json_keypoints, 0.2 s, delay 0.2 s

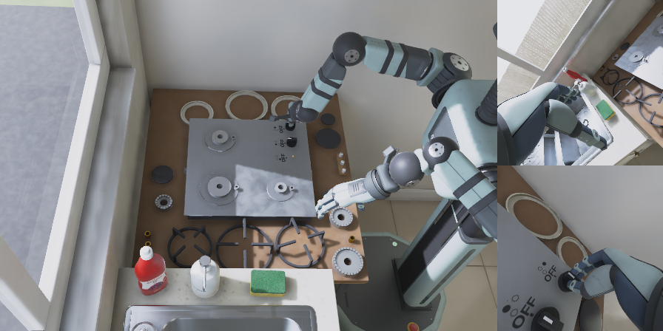R 459 -345 88, 0 -3 -100, -12 -99 3, 7, tips 12 27 104, 20 46 105, 5 48 105, -8 36 47. L 434 209 437, 0 0 -100, -100 0 0, 81, tips 13 10 103, 18 -89 104, 3 -89 105, -11 -90 102. Base. Camera 730 793 1429, -7 -58 -81, -100 3 6
{"right": {"points": [459.0, -340.9, 208.2, 461.0, -331.6, 87.9, 457.7, -358.4, 88.8], "thumb": [12.2, 27.2, 104.1], "index": [20.1, 46.0, 105.2], "middle": [4.6, 47.7, 104.8], "ring": [-8.3, 35.5, 46.6]}, "left": {"points": [434.2, 209.2, 557.1, 383.8, 209.1, 437.1, 484.4, 209.2, 437.0], "thumb": [12.6, 10.3, 103.3], "index": [17.7, -89.0, 104.3], "middle": [3.4, -89.5, 105.3], "ring": [-10.6, -90.1, 102.1]}, "base": [0.0, 0.0, 0.000]}

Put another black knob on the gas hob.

{"right": {"points": [458.2, -342.9, 206.4, 459.6, -337.1, 86.1, 457.2, -356.9, 86.8], "thumb": [14.6, 43.1, 98.7], "index": [18.2, 37.7, 102.2], "middle": [4.4, 40.7, 101.6], "ring": [-8.3, 35.6, 46.6]}, "left": {"points": [434.3, 209.0, 557.0, 383.9, 208.9, 437.0, 484.5, 208.9, 437.0]}, "base": [-0.1, 0.1, 0.000]}
